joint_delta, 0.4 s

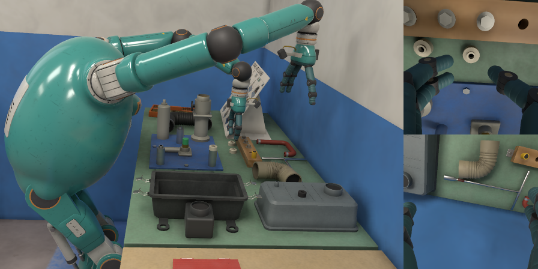R joints 132 70 -89 59 107 -106 -73, 589 -363 302, 0 0 -100, 0 100 0, 126, tips 0 -75 146, 12 74 147, -12 74 147. L joints 126 24 -99 67 -68 75 -39, 540 -65 76, 0 1 -100, -25 -97 -1, 40, tips 0 29 146, 12 -28 147, -12 -28 147. Torso joints 408. Base. Camera -125 -1424 572, 35 88 -32, 94 -34 7

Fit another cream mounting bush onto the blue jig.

R500500500500500500500500t500500500i500500500m500500500 L493497497504493490502500t500500500i500500500m500500500 B500500500
